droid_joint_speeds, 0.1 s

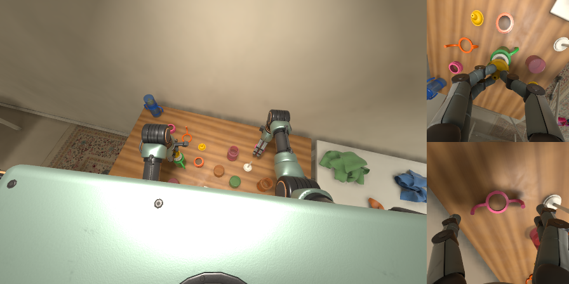R joints 19 -3 62 -3 -81 -154, 510 -208 77, 0 0 -100, -91 42 0, 126, tips 0 -76 145, 12 74 147, -12 74 147. L joints -15 -7 119 -7 -95 3, 362 218 182, 14 1 -99, -98 -11 -14, 5, tips 0 11 145, 12 -10 147, -12 -11 146. Torso joints 930. Base. Camera 113 7 874, 42 5 -91, 12 -99 0

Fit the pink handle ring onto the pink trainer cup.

[0.00, 0.00, 0.00, 0.00, 0.00, 0.00, 0.00, 0.000, 0.000, 0.000, 0.000, 0.000, 0.000, 0.000, 0.000, 0.000, -0.05, -0.02, -0.08, -0.02, 0.17, -0.01, 1.00, 0.000, -0.013, -0.005, 0.000, 0.010, -0.005, 0.000, 0.000, 0.000, 0.000, 0.000, 0.000, 0.00]
